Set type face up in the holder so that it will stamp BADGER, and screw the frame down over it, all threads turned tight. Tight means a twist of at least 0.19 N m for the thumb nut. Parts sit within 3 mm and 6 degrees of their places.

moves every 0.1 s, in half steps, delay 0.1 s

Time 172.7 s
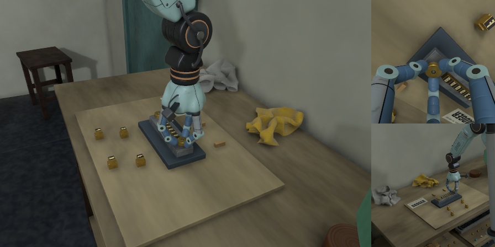C532 R502595388500600500452500587020t500483645i516508645m485509645e452467359

R500500500500608500500t500507497i488496495m510492495
R500500500500610500500t500508496i487495494m511492494
R500500500503612499500i486495493m512491493
R500500500503612499500
R500498500502610501500m511492494
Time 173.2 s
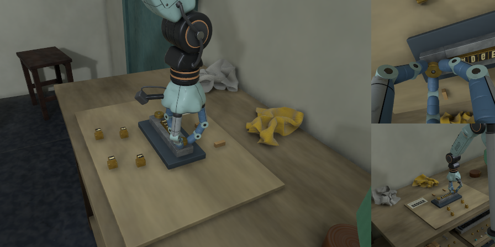C532 R501595388500600500551500586019t500483645i516508645m485509645e452467359

R500500500502610501500
R500500500500610500500t500509496m512492493
R500498500500610500500
R500500500503612499500i486494493
R500500500503610499500
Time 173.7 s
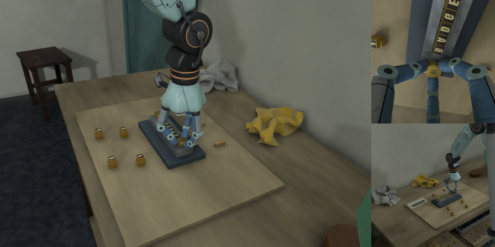C532 R501595388500600500600500501019t500482645i516508645m485508645e452467359

R502498501502612501500
R502500501502612501500
R500500500501612498500
R500500500501610498500
R501500498502608501500
